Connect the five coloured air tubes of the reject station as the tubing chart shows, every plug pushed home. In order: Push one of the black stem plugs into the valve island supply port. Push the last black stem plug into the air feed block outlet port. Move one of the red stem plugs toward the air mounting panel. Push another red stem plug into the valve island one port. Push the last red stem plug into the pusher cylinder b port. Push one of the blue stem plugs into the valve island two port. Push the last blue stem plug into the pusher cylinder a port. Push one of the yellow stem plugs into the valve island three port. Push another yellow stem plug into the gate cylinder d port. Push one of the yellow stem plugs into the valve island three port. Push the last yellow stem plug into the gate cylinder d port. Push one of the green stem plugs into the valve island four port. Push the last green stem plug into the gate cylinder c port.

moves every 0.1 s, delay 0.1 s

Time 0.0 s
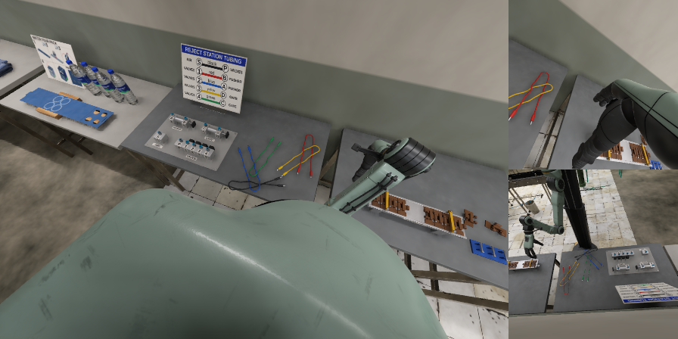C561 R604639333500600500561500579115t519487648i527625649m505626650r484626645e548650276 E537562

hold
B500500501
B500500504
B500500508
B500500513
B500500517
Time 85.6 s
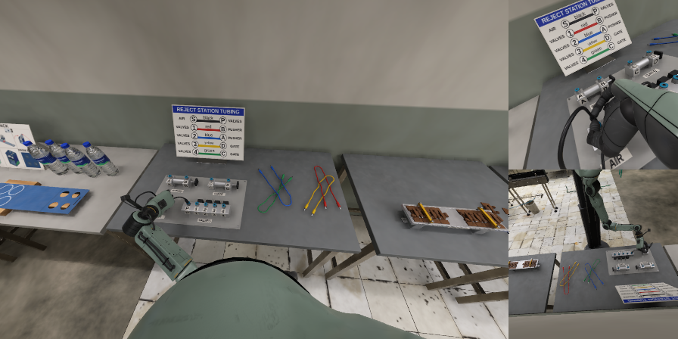C548 R380678369436563545567516572000t518543628i525567632m508554576r486552567e465658269 E485548

Rt504496501i499507499m500500508r500499508
R499497499t504496501i498507499m499501509r500499508
R499496500t502496501i498505499m499500508r500499507
R499495500500500501500i499501499m499500507r500499506
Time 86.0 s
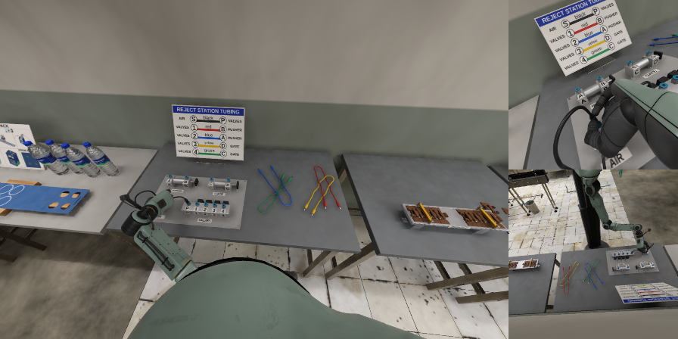C548 R380678369436563545567516572004t522540628i525573631m508553586r486549577e465658269 E485548

R499494499t500499500i500499500m500500504
Rt499500500m500500499
Rt499501500r500500499
Rm500500497
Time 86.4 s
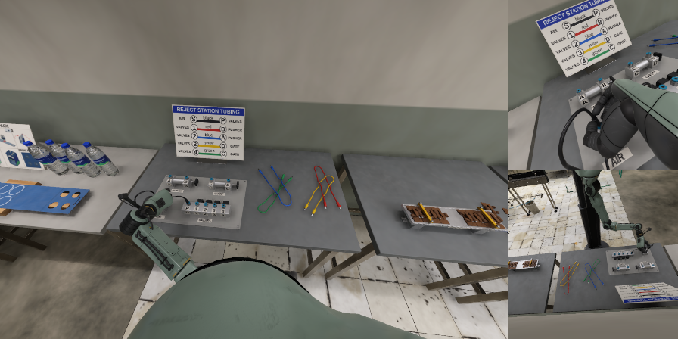C548 R379676369436563545567517572006t523538629i524574630m508553593r486548583e464658269 E485548

Rr500500498
Ri500499500r500500498
Rt500504500i500496500r500500498
Ri500495500
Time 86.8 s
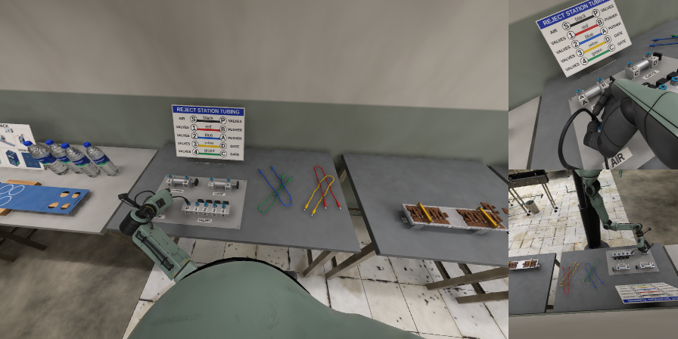C548 R379676369436563545567517572005t522539629i524573630m508553590r486548581e464658269 E485548

Rt500504500i500495500
Rt500503500i500500499
Rt500501499i500497499
Rt501510494i502488494m500500498r500500497
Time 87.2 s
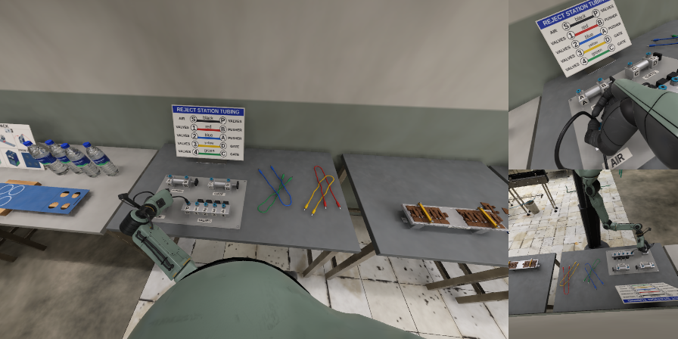C548 R379676369436563545567517572000t522543629i524571631m508552589r486548580e464658269 E485548

Rt503518489i504480489m500500496r500500496
Rt504523486i505477485
R499500500i505477485m500500496r500500496
Rt504524485i505476484m500500496
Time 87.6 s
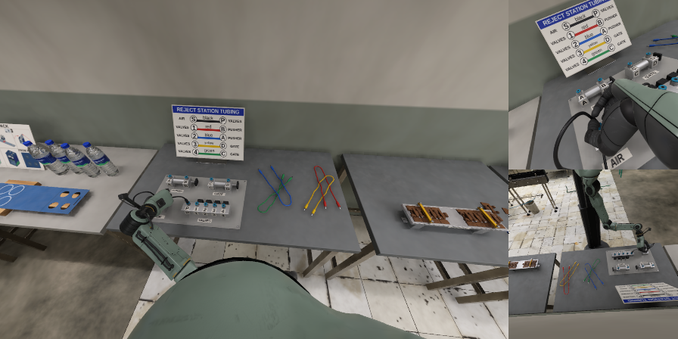C548 R380676369436563545567517572000t522543629i525569631m508552586r486548577e464658269 E485548

Rr500500497
Rm500500496r500501497
hold
R498504500m501500496r500501497
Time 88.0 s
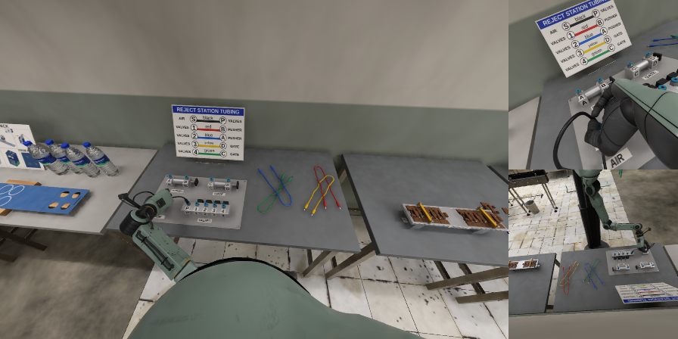C548 R380676369436563545567517572000t522543629i525569631m508552581r486549572e464658269 E485548

R498508500
R499513500m500501497r500501497
R499517500
R498517499
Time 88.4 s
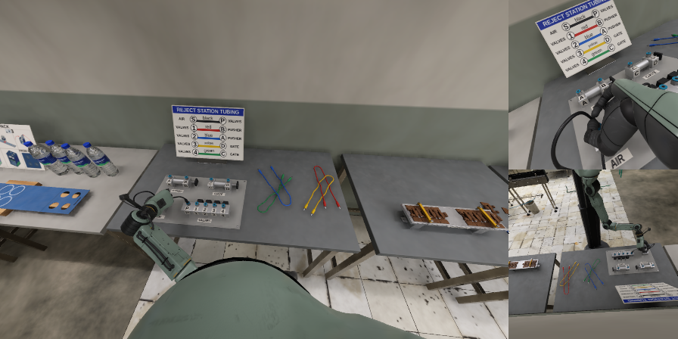C548 R379676370436562545567517572000t524542629i525569630m508553577r486550569e464658270 E485548

R497516499m500501499r500501498
hold
hold
R496510500
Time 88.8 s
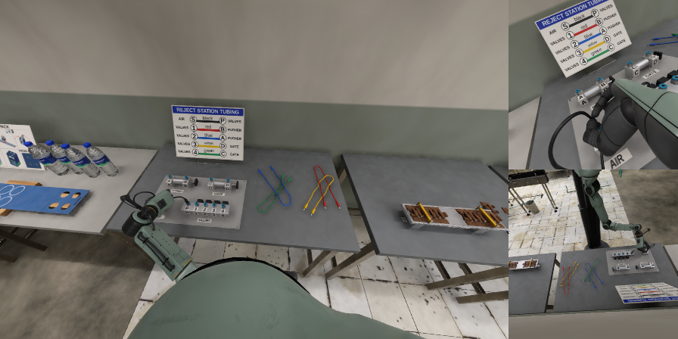C548 R379677369436562545567517572000t525542629i525568629m508554576r486552567e464658269 E485548

R496502500
R496498500
R496495500
hold
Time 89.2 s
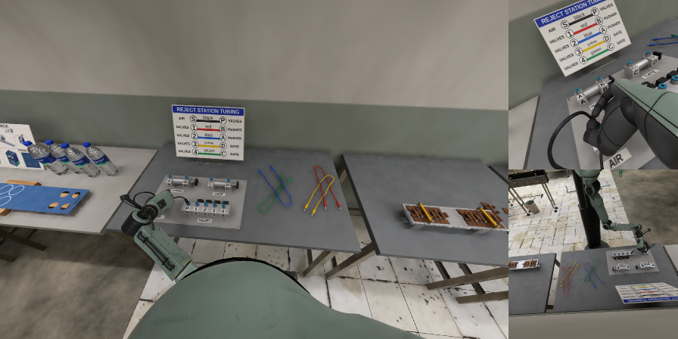C548 R380677369437563545567517572000t524542630i525568630m508554576r486552567e465658269 E485548

hold
hold
R497500500i505478486r500500501
R497503500t501514491i503487492m500499505r500498504
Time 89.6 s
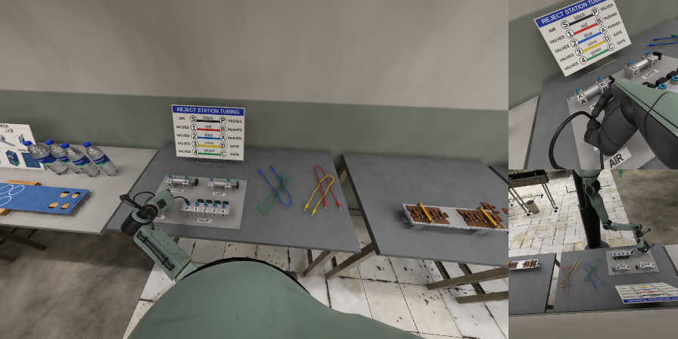C548 R380677369436563545567517572000t523543630i524569631m508554576r486552567e465658269 E485548

R497502499t500500497i500501498m500499507r500497508
R498500499t499492500i499509499m500498510r500498507
R499498499t498491501i497510500m500500509r500499508
R503496497t499492501m500500509r500500508
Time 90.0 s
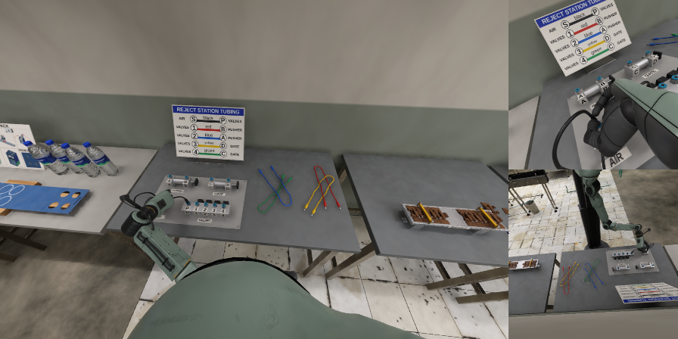C548 R380677368436563545567517572005t523539628i524574629m508552585r487549575e465658269 E485548

R508494494t499498500i499502501m500501507r500500507
R513491492t500500499m500500505r500500505
R524485492500502497500m500500502
R535479492499505494500r500500501
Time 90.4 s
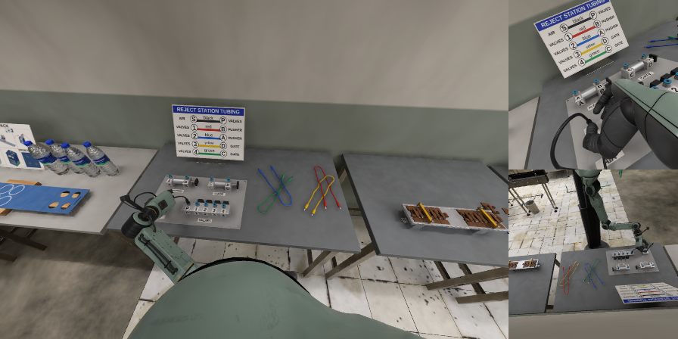C548 R385674365437563545567517572012t522535629i523578631m508553593r487548583e468660267 E485548

R546480493497507491500r500500499
R554484496496509488500m500499500
R558488499496509488500m500499499r500501498
R559492500495509489500
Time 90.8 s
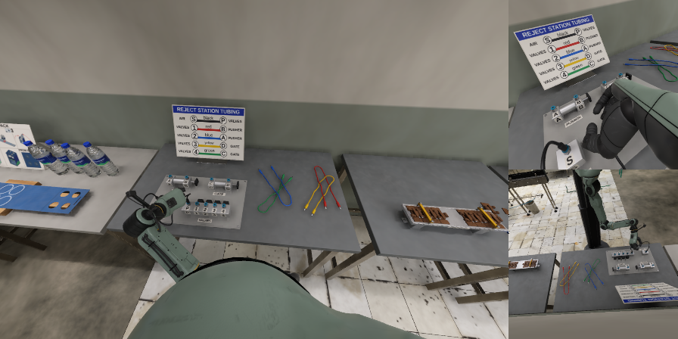C548 R406666363452573548577509563011t522535628i523578631m508552593r487548582e472661265 E485548

R559495501494509489500m500500499r499501499
R558496502494509489500m500500498r499500499
R560497503494509490500
R561497502493508491500m500502499
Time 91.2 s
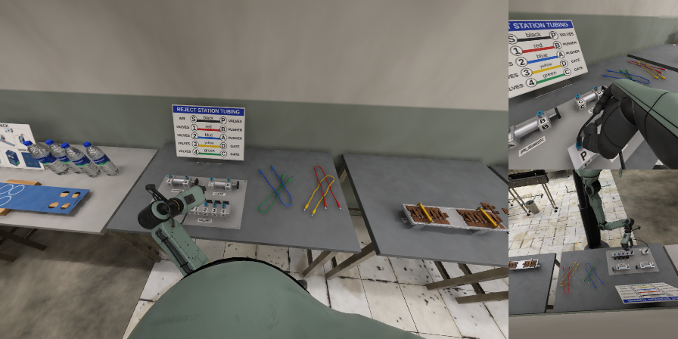C548 R432664363470583547585502553010t522535628i523578631m508551591r486549580e477663265 E485548

R560499502493508491500
R559499503493509491500
R559500503492508491500t498503498
R559501503492508492500t500501500
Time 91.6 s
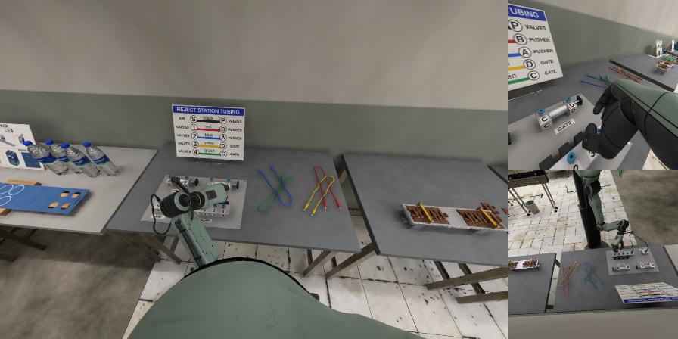C548 R459664363486591539591496542012t522534629i523578631m508553590r486549580e482663266 E485548

R558502503492508493500
R558503504491508493500
R558503504491508494500
R558503505491508494500
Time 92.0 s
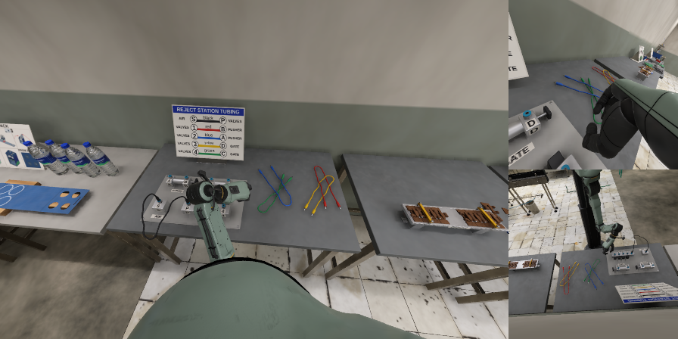C548 R486665364498596528594492533011t522535629i523578631m508553590r486549580e486663269 E485548

R558504505491508494500
R559505505491508495500
R559506505490508496500
R559506505490507496500
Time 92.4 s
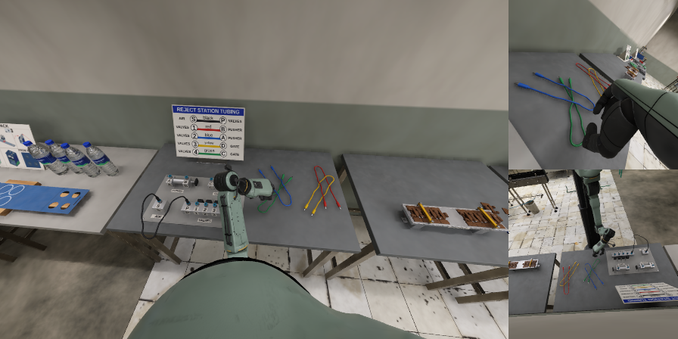C548 R512668365507599513597491523011t522535629i523578631m508553590r486549580e491662275 E485548

R559507505490507496500
R559507505490508497500
R559508506490508498500
R559509506490508498500
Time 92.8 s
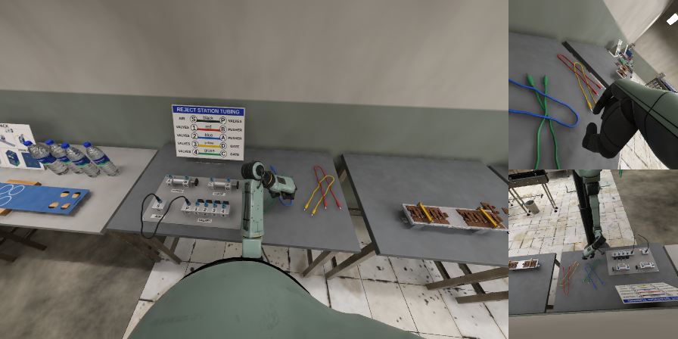C548 R538671366510599496599490513011t522535629i523578631m508553590r486549580e498659284 E485548

R559511506489508499500
R558512506489508500500
R555513505490507500500
R552514505490507501500
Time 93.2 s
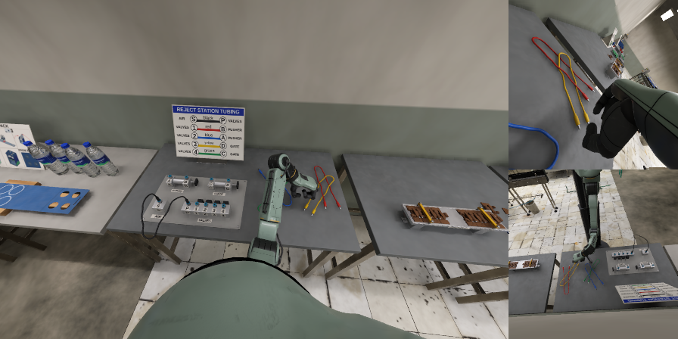C548 R564676367508597477600492502011t522535629i523578631m508553590r486549580e508653296 E485548

R545514505491507501500
R537514505493506501500
R532515504493505502500
R526516503495504502500
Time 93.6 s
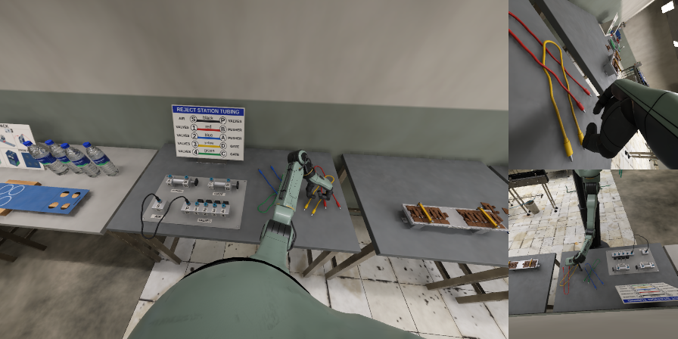C548 R582682368502593463600495493011t522535629i523578631m508553590r486549580e519643307 E485548

R519517502498503500500
R510514501
hold
R500501500
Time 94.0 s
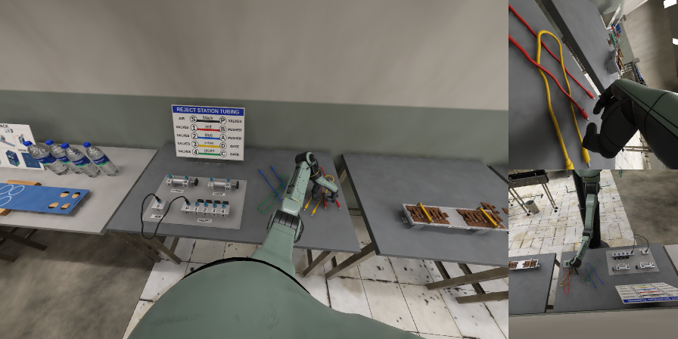C548 R589689368499591459599496489011t522535629i523578631m508553590r486549580e525636312 E485548

hold
R500500500500500500500
R505502500500498501500
R513506500500496501500
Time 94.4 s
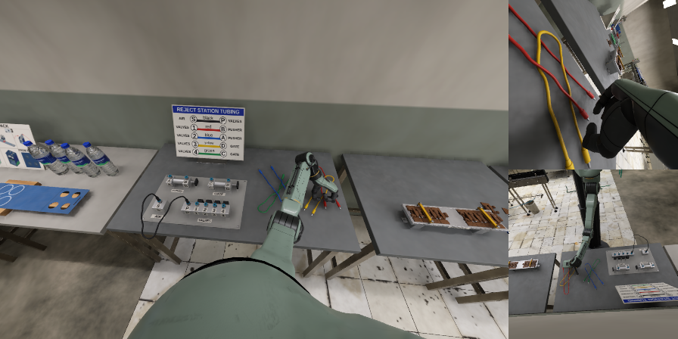C548 R590689369499591460599496490011t522535629i523578631m508553590r486549580e525637312 E485548

R514513499499495500500
R509518500500496500500
R504518500500497500500
R501512500
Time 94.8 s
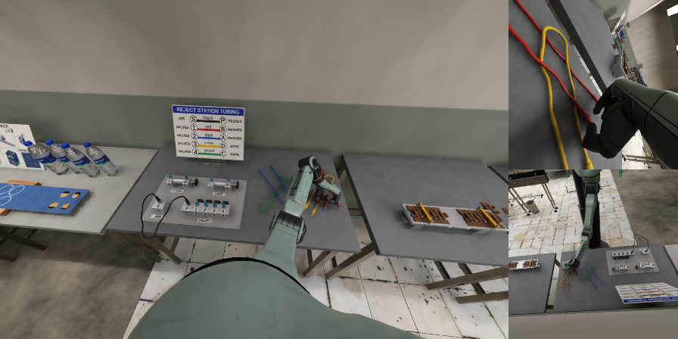C548 R595694368501591459600497496011t522535629i523578631m508553590r486549580e527636311 E485548

R500506500
R500502500
hold
hold
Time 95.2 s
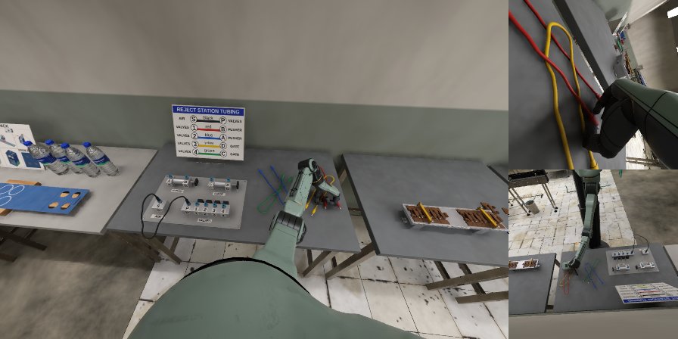C548 R595697368502591459600497497011t522535629i523578631m508553590r486549580e527636311 E485548

R500501500i500498500
Rt500504500i501495500
R500501499i501495500
Ri501494500
Ri500495500
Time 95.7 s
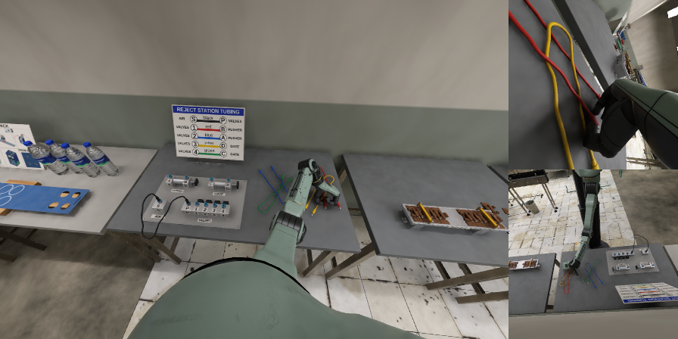C548 R595698368502591459600497497007t522537629i524574631m508553590r486549580e527636311 E485548

Rt500502500i500495500
Rt500502500i500495500
Rt500503500i501495500
Rt500500499i500499499
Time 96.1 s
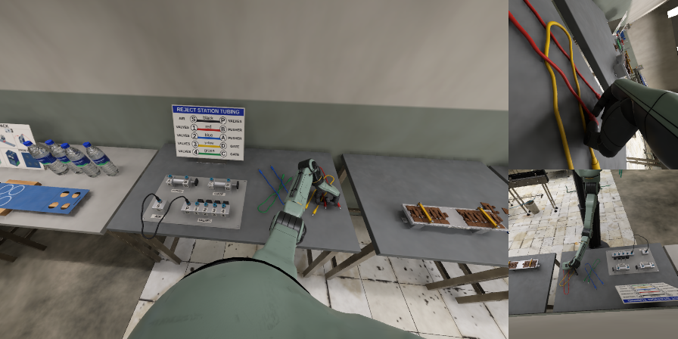C548 R595698368502591459600497497002t522539629i524569631m508553590r486549580e527637311 E485548

Rt501510495i502491495m500500498r501500498
Rt503519490i504483489m500499496r501500496
Rt504525486i505478485
R499500500t504523487i505479487m500500496r500500496
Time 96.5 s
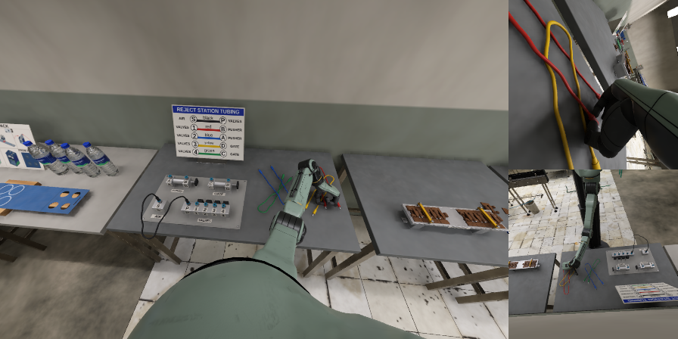C548 R595698368502591459600497497000t522540628i525567630m508552588r487549578e527637311 E485548

R499495500t504524487m500500496r500500497
R501488501t503520489i504481489m500500496r500500497
R506480502500501499500t502517491i503485491m500500496r500500497
R513474504499503499500t502513494i502489494m500500496r500501497
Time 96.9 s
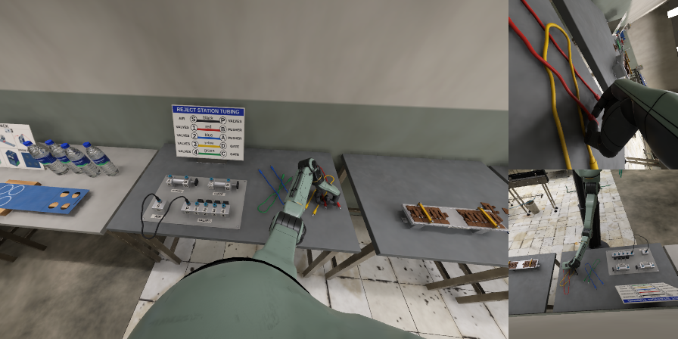C548 R595695368502591459600497497000t522541629i525567631m508552583r487549574e527637311 E485548

R522465506497506498500m500500496r500501497
R529458507496508496500m500500497r500501497
R532456504496509495500t503514493i503487492m500501497r500501497
R531457500495509495500t502512494i502488493
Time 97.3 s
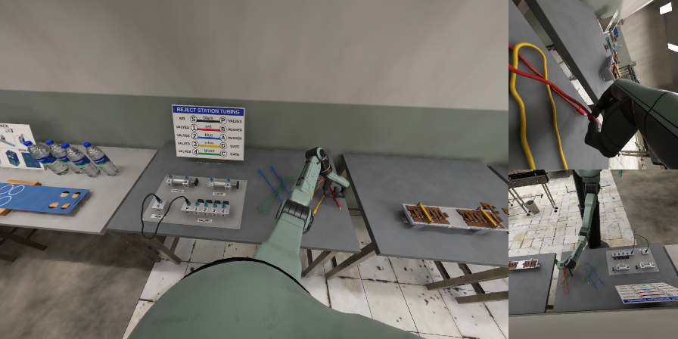C548 R604680370502590456599493489000t521541629i524567631m508552578r487550570e534626319 E485548

R528456495493507493500m500502498r499501498
R524454489489506491500t503514493i501486491r499501499
R516455484486506489500t504513494i503487492
R509454483483505487500t504515492i503485490r500501500
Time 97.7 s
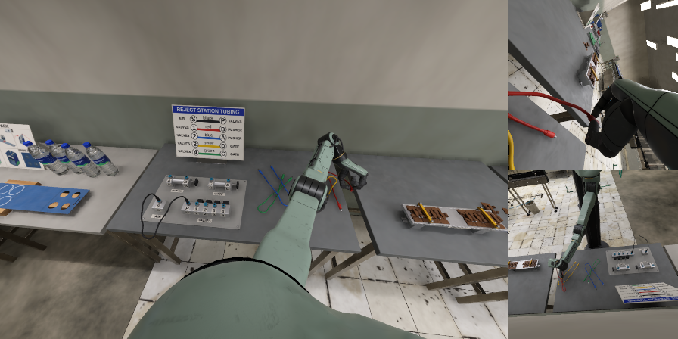C548 R617661368505583445596481479000t520541629i525567631m508554575r486551567e542605327 E485548

R503453483482503488500t504517492i501483489
R500451485483502489500t504519490i501481487
R499455486487501493500t505521489i502479485
R499458488491501497500t506523487i504477483
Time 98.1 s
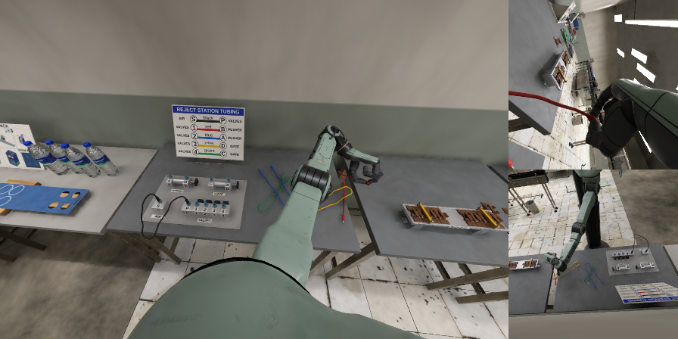C548 R620639359515565426589459481000t520543628i526567632m508554575r486552567e542600330 E485548

R500462487493501499500
R501465486496499501500
R500467484498499503500
R496469482498499502500
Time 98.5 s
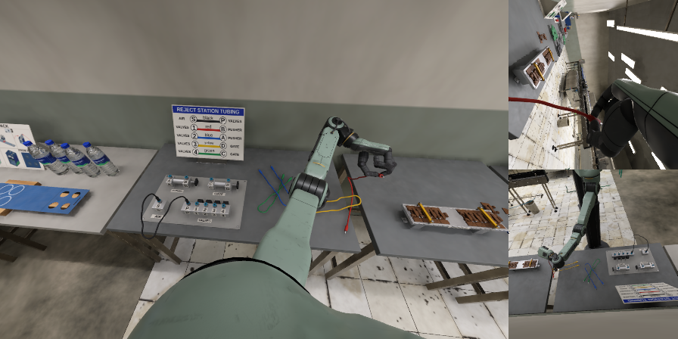C548 R620621354516558420589456485000t519543628i525566632m508554575r486552567e541607327 E485548

R490474480497498500500
R485478479496497500500
R482483480495497499500
R482489482495498497500
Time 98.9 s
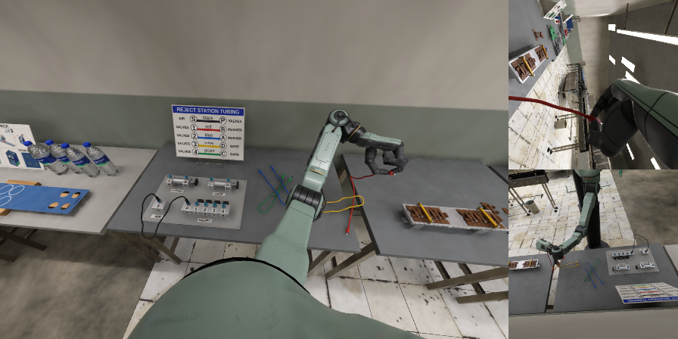C548 R618610346517557419590457489000t519543628i525566632m508554575r486552567e539617322 E485548

R487494489496499497500
R494498496
R499500499499500500500
Rt507520490i504479485
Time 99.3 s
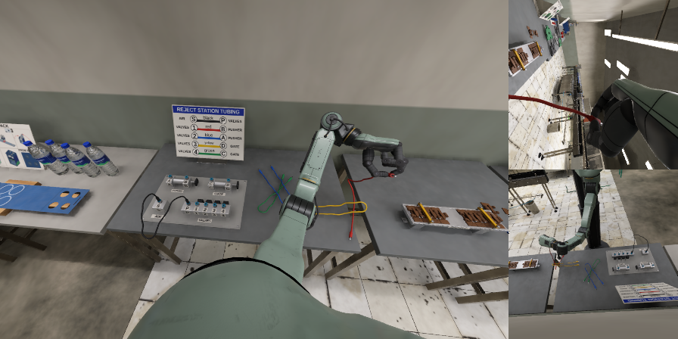C548 R612605340521552417589454494000t519543628i525566632m508554575r486552567e535624319 E485548

R500501500t507516493i503482488m500500499r500501499
Rt506512495i502486490m500501498r500501498
Rt506510496i502488492m500500499r500500499
hold
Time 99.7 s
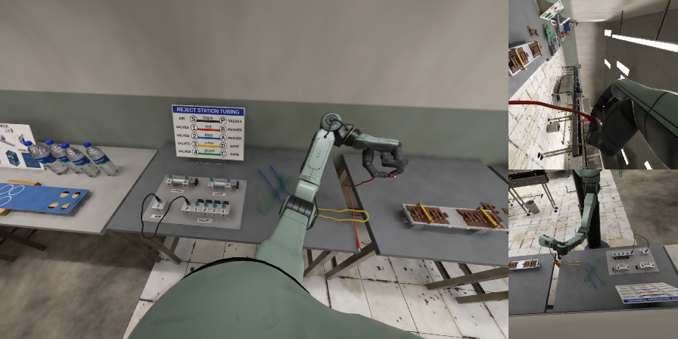C548 R612605340521552417589454494000t520543628i527566632m508555574r486553566e535624319 E485548

hold
Rm500500501r500500501
hold
hold
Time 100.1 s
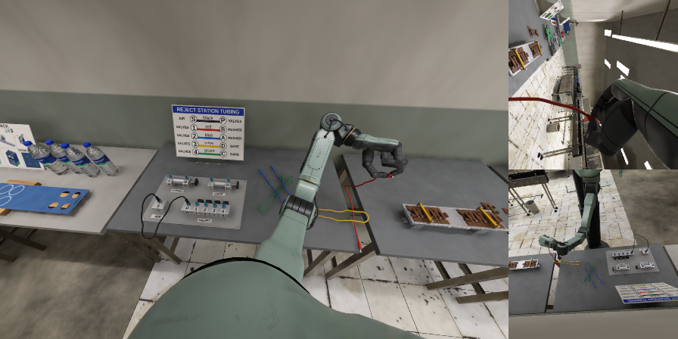C548 R612605340521552417589454494000t522542629i525566631m508555574r486552566e535624319 E485548

hold
hold
hold
hold
R502496502502498498500
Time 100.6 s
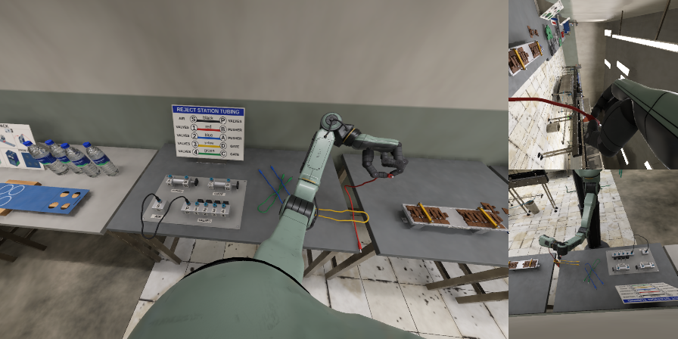C548 R612605340521552417589454494000t522542629i525566631m508555575r486552567e535624319 E485548

R505492505504495495500
R507488507506492493500
R508486509508490492500
R508484510509489491500
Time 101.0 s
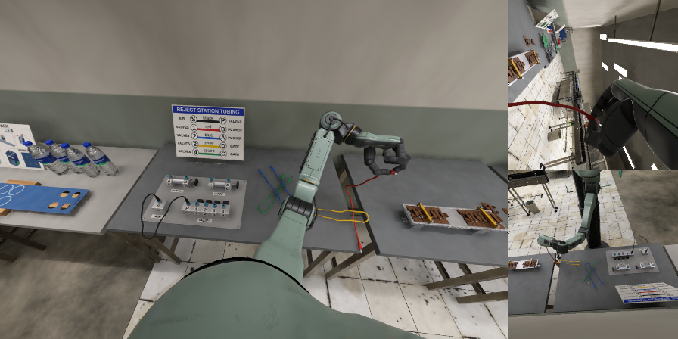C548 R614602342530554422586449497000t522542629i525566631m508555575r486552567e534625319 E485548

R507482509509489490500t503512495i502487492m500499501
R505482509508489490500i502487491
R504481509508489490500t503514494i503485490
R502480509509490490500t503517492i502483488
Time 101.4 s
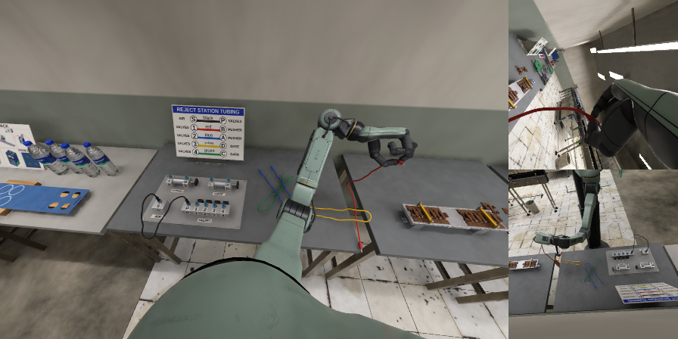C548 R618595347550558436578437504000t522542629i526566631m508554575r486552567e533628317 E485548

R501479508509490490500t504519491i502481486
R500478508508490490500t504521489i504479485
R498478507509490490500t505523487i505477482
R497477507509490490500
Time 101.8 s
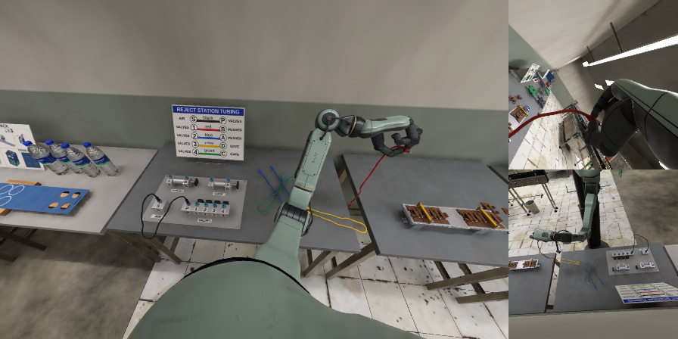C548 R620585352567557453567426506000t522542629i525566631m508554576r486552567e531630316 E485548

R496476506509490490500t505521489i505479484
R494475505509491490500t504517492i504482488m500501499
R492475504509491490500t504516492i504483488
R491474503509490490500t503512495i503486491
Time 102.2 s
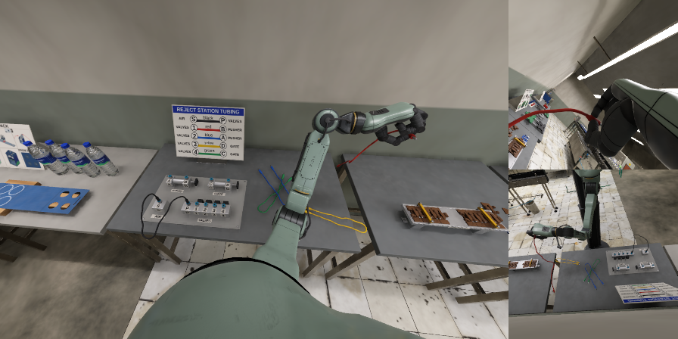C548 R618574356581551472554416504000t522542628i525566631m508554575r486552567e529633314 E485548

R490475502509491490500t503511495i503487491
R492480501507493492500
R494486501504495494500t503511496
R497493500502497497500t503513495i503486491m500500501
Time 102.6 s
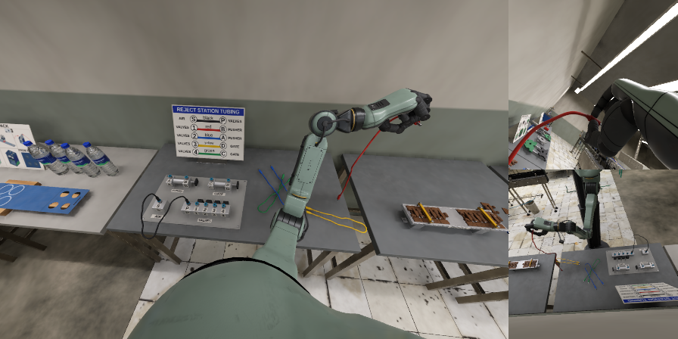C548 R615563358590542489542409499000t522542628i525566631m508555575r486552567e528635313 E485548

R499498500501499499500t504515493i504484489
Rt503511495i503487491
Rt503510496i503488492
R500500500
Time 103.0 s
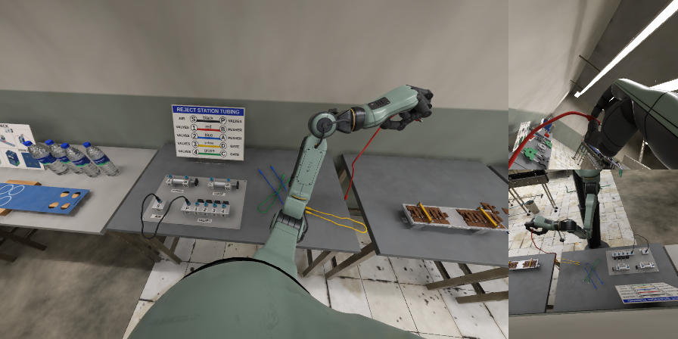C548 R614561358592539492539408498000t522542628i525566631m508555576r486552567e528635312 E485548

hold
Ri498488492
hold
Ri495489492
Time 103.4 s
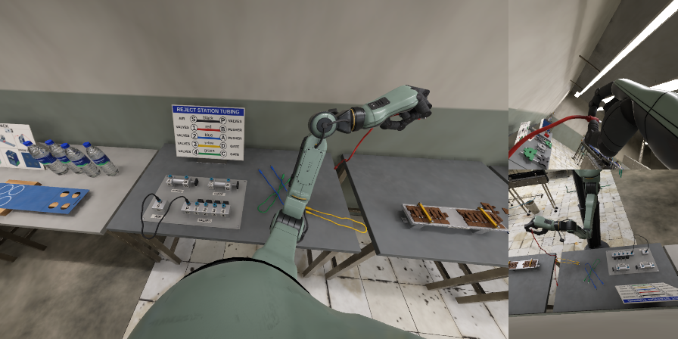C548 R614561358592539492539408498000t521542629i532565631m508555576r486552567e528635312 E485548

hold
hold
Rt505511496
hold
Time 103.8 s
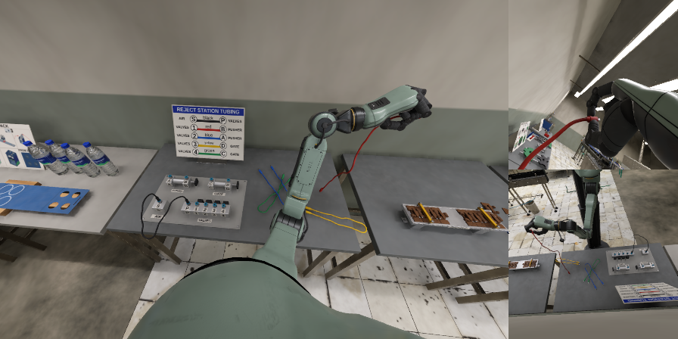C548 R614561358592539492539408498000t521542629i534563630m508555576r486552567e528635312 E485548

hold
Rt506510495i494489491
hold
hold
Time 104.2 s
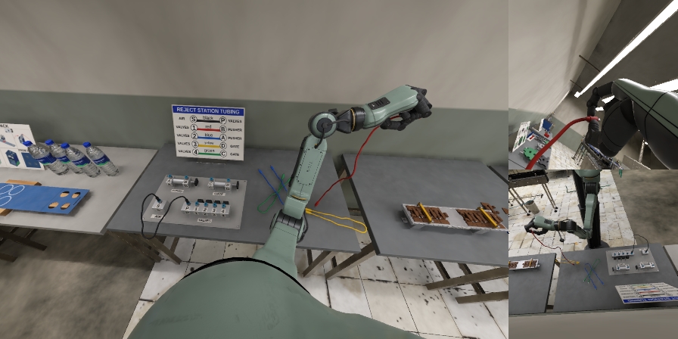C548 R614561358592539492539408498000t521542629i532565631m508555576r486552567e528635312 E485548

Rt505511496i501489493
R500500500
Ri502490494
hold
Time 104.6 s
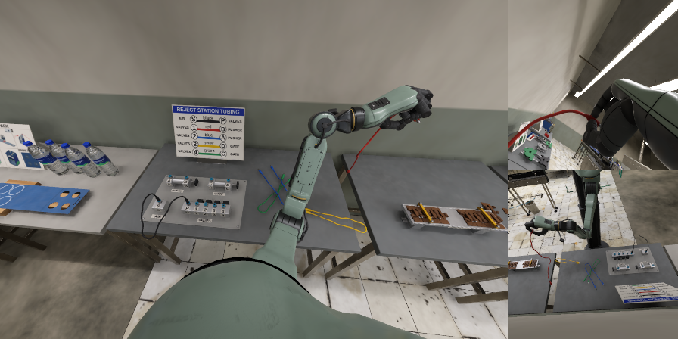C548 R614561358592539492539408498000t525541629i525566631m508555576r486552567e528635312 E485548

Rt501511495
hold
hold
hold
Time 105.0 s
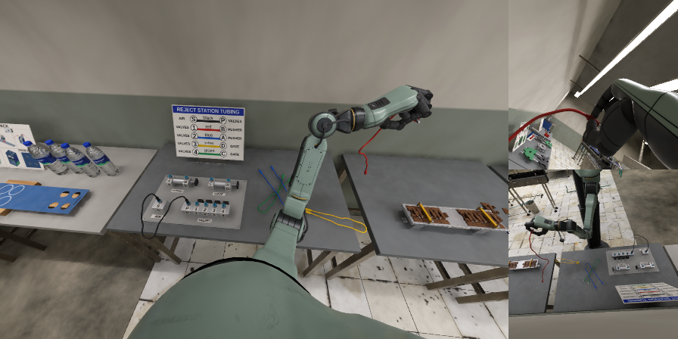C548 R614561358592539492539408498000t525541629i525566631m508555576r486552567e528635312 E485548

hold
Ri502489493
hold
Rt501512495i502488492
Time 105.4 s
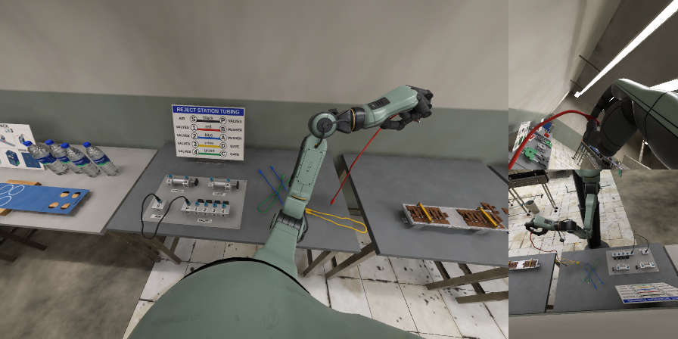C548 R614561358592539492539408498000t524541629i525566631m508555576r486552567e528635312 E485548

Rt501511495i502489493
hold
hold
hold
